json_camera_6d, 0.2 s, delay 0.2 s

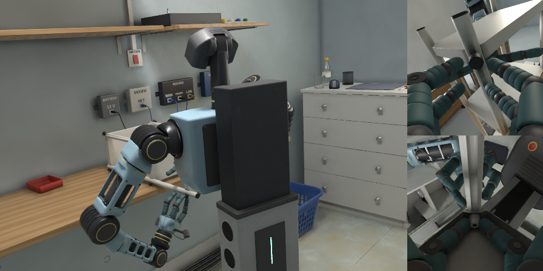R -61 189 1430, -14 84 -52, 59 50 64, 112, tips 19 -92 115, 19 92 115, -19 11 132, -19 -13 132. L -86 230 1407, 38 -86 34, 29 46 84, 26, tips 18 21 131, 19 -21 131, -19 -21 131, -19 21 131. Base. Camera 1346, -8 -97 -23
{"right": {"position": [-0.061, 0.189, 1.430], "rotation": [-0.797, 0.219, 0.562, 0.587, 0.496, 0.640], "gripper": 0.112, "thumb": [0.019, -0.092, 0.115], "index": [0.019, 0.092, 0.115], "middle": [-0.019, 0.011, 0.132], "ring": [-0.019, -0.013, 0.132]}, "left": {"position": [-0.086, 0.230, 1.407], "rotation": [0.876, 0.221, -0.428, 0.293, 0.460, 0.838], "gripper": 0.026, "thumb": [0.018, 0.021, 0.131], "index": [0.019, -0.021, 0.131], "middle": [-0.019, -0.021, 0.131], "ring": [-0.019, 0.021, 0.131]}, "base": [0.000, 0.000, 0.000]}

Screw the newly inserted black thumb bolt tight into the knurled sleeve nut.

{"right": {"position": [-0.061, 0.189, 1.430], "rotation": [-0.797, 0.220, 0.562, 0.587, 0.496, 0.639], "gripper": 0.112, "thumb": [0.019, -0.092, 0.115], "index": [0.019, 0.092, 0.116], "middle": [-0.019, 0.000, 0.128], "ring": [-0.019, -0.001, 0.128]}, "left": {"position": [-0.073, 0.240, 1.416], "rotation": [0.151, -0.347, -0.926, 0.884, 0.467, -0.030], "gripper": 0.026, "thumb": [0.019, 0.021, 0.131], "index": [0.019, -0.021, 0.131], "middle": [-0.019, -0.020, 0.131], "ring": [-0.019, 0.021, 0.131]}, "base": [0.000, 0.000, 0.000]}
